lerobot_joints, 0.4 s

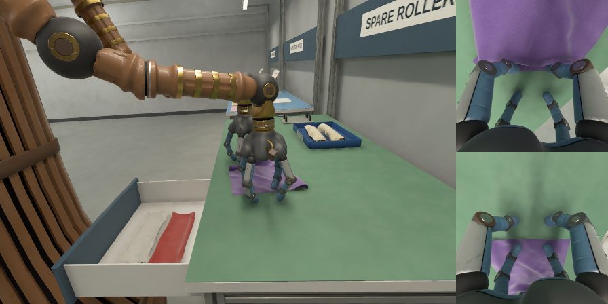R joints -22 31 -1 48 -2 -81 -119, 703 -4 840, 0 -5 -100, -78 62 -3, 77, tips 0 -49 179, 48 0 179, 0 49 179, -48 0 179. L joints 19 17 -26 72 5 -89 79, 652 256 840, -2 4 -100, -29 -96 -3, 81, tips 0 52 180, 49 1 179, 0 -48 179, -49 0 179. Torso joints 620. Base. Camera 660 -610 1186, -9 93 -34, 100 7 -7
{"right_j1.pos": -21.7, "right_j2.pos": 31.4, "right_j3.pos": -0.6, "right_j4.pos": 48.5, "right_j5.pos": -2.3, "right_j6.pos": -80.6, "right_j7.pos": -118.7, "right_grip.pos": 40, "right_thumb_x.pos": 0.0, "right_thumb_y.pos": -48.5, "right_thumb_z.pos": 178.9, "right_index_x.pos": 48.5, "right_index_y.pos": 0.0, "right_index_z.pos": 178.8, "right_middle_x.pos": 0.2, "right_middle_y.pos": 48.6, "right_middle_z.pos": 178.8, "right_ring_x.pos": -48.3, "right_ring_y.pos": 0.3, "right_ring_z.pos": 178.9, "left_j1.pos": 19.5, "left_j2.pos": 17.3, "left_j3.pos": -26.4, "left_j4.pos": 72.2, "left_j5.pos": 5.5, "left_j6.pos": -89.0, "left_j7.pos": 78.6, "left_grip.pos": 42, "left_thumb_x.pos": 0.0, "left_thumb_y.pos": 52.4, "left_thumb_z.pos": 179.6, "left_index_x.pos": 49.0, "left_index_y.pos": 0.6, "left_index_z.pos": 179.0, "left_middle_x.pos": -0.4, "left_middle_y.pos": -48.3, "left_middle_z.pos": 179.2, "left_ring_x.pos": -48.9, "left_ring_y.pos": 0.2, "left_ring_z.pos": 179.2, "t1.pos": 620.2, "forward.pos": 0.0, "left.pos": 0.0, "turn_left.pos": 0.0}

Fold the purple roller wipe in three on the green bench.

{"right_j1.pos": -21.8, "right_j2.pos": 31.5, "right_j3.pos": -0.7, "right_j4.pos": 47.9, "right_j5.pos": -2.7, "right_j6.pos": -80.3, "right_j7.pos": -118.4, "right_grip.pos": 41, "right_thumb_x.pos": 0.0, "right_thumb_y.pos": -47.8, "right_thumb_z.pos": 178.8, "right_index_x.pos": 48.6, "right_index_y.pos": 0.0, "right_index_z.pos": 178.7, "right_middle_x.pos": -0.5, "right_middle_y.pos": 50.3, "right_middle_z.pos": 179.7, "right_ring_x.pos": -50.1, "right_ring_y.pos": -0.1, "right_ring_z.pos": 179.7, "left_j1.pos": 20.5, "left_j2.pos": 18.4, "left_j3.pos": -27.3, "left_j4.pos": 70.6, "left_j5.pos": 5.8, "left_j6.pos": -88.2, "left_j7.pos": 70.2, "left_grip.pos": 39, "left_thumb_x.pos": 0.0, "left_thumb_y.pos": 47.7, "left_thumb_z.pos": 178.7, "left_index_x.pos": 49.9, "left_index_y.pos": -0.3, "left_index_z.pos": 178.8, "left_middle_x.pos": -0.4, "left_middle_y.pos": -48.5, "left_middle_z.pos": 179.2, "left_ring_x.pos": -49.0, "left_ring_y.pos": 0.2, "left_ring_z.pos": 179.2, "t1.pos": 619.8, "forward.pos": 0.0, "left.pos": 0.0, "turn_left.pos": 0.0}
